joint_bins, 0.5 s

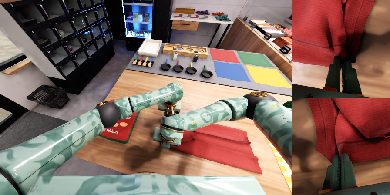R joints 74 29 -106 129 -155 101 89, 276 -88 822, 0 -1 -100, -25 -97 0, 3. L joints 63 -13 -76 62 87 -111 -87, 432 -124 820, -1 -2 -100, 24 97 -2, 6. Torso joints 322. Base. Head 0 52. Camera 148 0 1351, 62 0 -78, 0 -100 0

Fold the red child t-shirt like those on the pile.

156 118 142 140 159 164 124 0 140 135 142 154 154 113 144 16 128 128 128 128 128 128
